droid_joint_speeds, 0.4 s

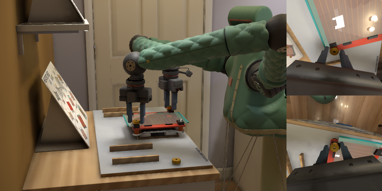R joints 103 0 -88 101 -77 90 -104, 547 298 88, 0 0 -100, -42 91 0, 37. L joints -33 123 29 106 114 -75 93, 714 474 90, 0 0 -100, -89 46 0, 37. Torso joints 485. Base. Camera 872 1803 501, -13 -96 -23, -99 14 -1

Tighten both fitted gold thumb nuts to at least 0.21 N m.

[0.04, 0.00, -0.03, -0.01, 0.04, -0.04, 0.64, 1.00, -0.01, 0.00, 0.01, 0.00, 0.00, -0.01, -0.08, 1.00, 0.000, 0.000, 0.000, 0.000]
